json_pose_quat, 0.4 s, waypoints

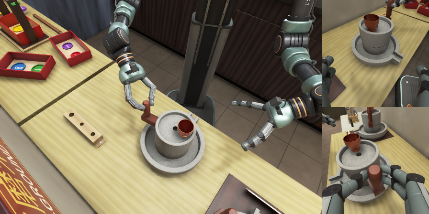R 505 -220 972, 63 55 -54, 65 -76 -2, 19, tips 0 -19 145, 12 16 146, -12 17 146. L 518 99 965, 13 -80 -59, -99 -16 -1, 126, tips 0 83 141, 12 -82 142, -12 -82 142. Base. Camera 878 -121 1491, -58 -7 -81, -17 98 4
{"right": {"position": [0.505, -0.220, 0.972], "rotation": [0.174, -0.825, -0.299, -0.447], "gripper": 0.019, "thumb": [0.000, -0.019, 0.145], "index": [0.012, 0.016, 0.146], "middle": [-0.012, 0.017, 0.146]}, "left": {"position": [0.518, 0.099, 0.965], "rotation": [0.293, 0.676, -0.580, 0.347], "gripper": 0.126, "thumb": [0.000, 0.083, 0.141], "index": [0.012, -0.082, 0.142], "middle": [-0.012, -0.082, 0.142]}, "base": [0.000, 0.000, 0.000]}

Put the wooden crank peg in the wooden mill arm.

{"right": {"position": [0.505, -0.220, 0.964], "rotation": [0.174, -0.826, -0.298, -0.446], "gripper": 0.004, "thumb": [0.000, 0.001, 0.137], "index": [0.012, -0.002, 0.138], "middle": [-0.012, 0.000, 0.139]}, "left": {"position": [0.517, 0.099, 0.965], "rotation": [0.294, 0.675, -0.580, 0.348]}, "base": [0.000, 0.000, 0.001]}
